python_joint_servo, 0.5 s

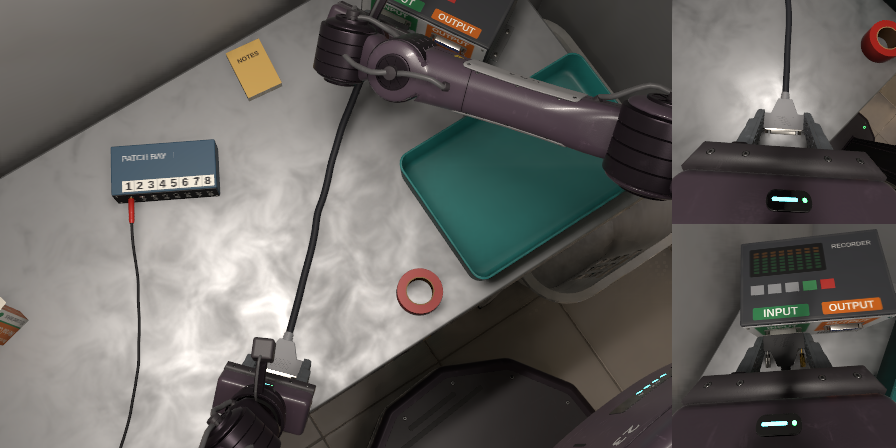R joints 44 7 -50 46 0 -82 -79, 654 -201 63, 26 -54 -80, -90 -43 0, 54. L joints -10 50 -26 107 -39 -23 -147, 383 183 17, 32 -42 -85, -80 -61 0, 54. Torso joints 886. Base. Camera 254 189 1177, 20 -15 -97, -61 -79 0
right.servo_j([0.765, 0.123, -0.880, 0.809, -0.007, -1.424, -1.375])
right.gripper.move(0.054)
left.servo_j([-0.171, 0.881, -0.457, 1.863, -0.681, -0.410, -2.560])
left.gripper.move(0.054)
torso.move(0.886)
base.move(0.000, 0.000, 0.000)

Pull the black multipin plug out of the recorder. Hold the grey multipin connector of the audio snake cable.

right.servo_j([0.758, 0.103, -0.904, 0.832, 0.004, -1.459, -1.355])
right.gripper.move(0.044)
left.servo_j([-0.179, 0.887, -0.453, 1.867, -0.675, -0.404, -2.561])
left.gripper.move(0.044)
base.move(0.000, 0.000, -0.002)
